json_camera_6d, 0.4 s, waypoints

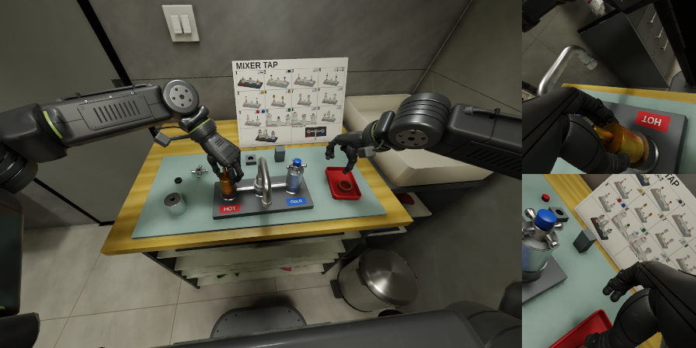R 210 -31 475, 0 67 74, -39 -69 62, 49, tips 12 8 105, 20 70 106, 6 70 105, -8 34 56, -18 33 50. L -89 9 454, 0 67 74, -88 -36 33, 31, tips 13 -15 105, 20 -59 106, 5 -59 105, -8 -34 55, -18 -33 50. Base. Head -6 48. Camera 445, 0 -67 -74
{"right": {"position": [0.210, -0.031, 0.475], "rotation": [-0.923, 0.287, -0.258, -0.385, -0.685, 0.618], "gripper": 0.049, "thumb": [0.012, 0.008, 0.105], "index": [0.020, 0.070, 0.106], "middle": [0.006, 0.070, 0.105], "ring": [-0.008, 0.034, 0.056], "little": [-0.018, 0.033, 0.050]}, "left": {"position": [-0.089, 0.009, 0.454], "rotation": [-0.484, 0.649, -0.587, -0.875, -0.358, 0.326], "gripper": 0.031, "thumb": [0.013, -0.015, 0.105], "index": [0.020, -0.059, 0.106], "middle": [0.005, -0.059, 0.105], "ring": [-0.008, -0.034, 0.055], "little": [-0.018, -0.033, 0.050]}, "base": [0.000, 0.000, 0.000], "head": [-0.100, 0.836]}

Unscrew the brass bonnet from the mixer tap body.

{"right": {"position": [0.210, -0.031, 0.475], "rotation": [-0.925, 0.280, -0.257, -0.380, -0.689, 0.618], "gripper": 0.050, "thumb": [0.013, 0.008, 0.105], "index": [0.020, 0.070, 0.106], "middle": [0.006, 0.070, 0.105], "ring": [-0.008, 0.034, 0.055], "little": [-0.018, 0.033, 0.050]}, "left": {"position": [-0.090, 0.009, 0.454], "rotation": [0.416, 0.675, -0.609, -0.909, 0.308, -0.280], "gripper": 0.014, "thumb": [0.014, -0.031, 0.101], "index": [0.019, -0.051, 0.103], "middle": [0.005, -0.053, 0.103], "ring": [-0.008, -0.034, 0.052], "little": [-0.018, -0.033, 0.049]}, "base": [0.000, 0.000, 0.000], "head": [-0.101, 0.835]}
